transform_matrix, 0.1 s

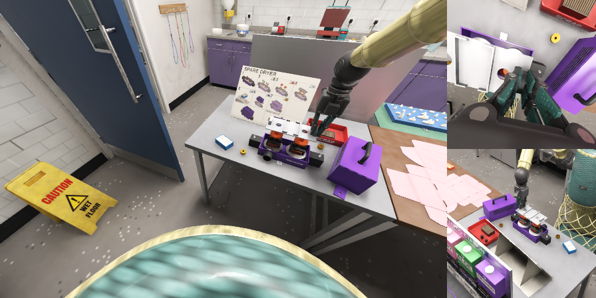R 659 -269 983, -1 0 -100, -25 -97 0, 11. Base. Camera 129 13 1363, 68 13 -73, 18 -98 0
matrix: 0.968 -0.249 -0.010 0.659 -0.249 -0.968 -0.002 -0.269 -0.009 0.004 -1.000 0.983; gripper: 0.011
base: 0.000 0.000 0.000

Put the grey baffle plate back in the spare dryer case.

matrix: 0.968 -0.249 -0.010 0.658 -0.249 -0.968 -0.002 -0.273 -0.009 0.004 -1.000 0.968; gripper: 0.000
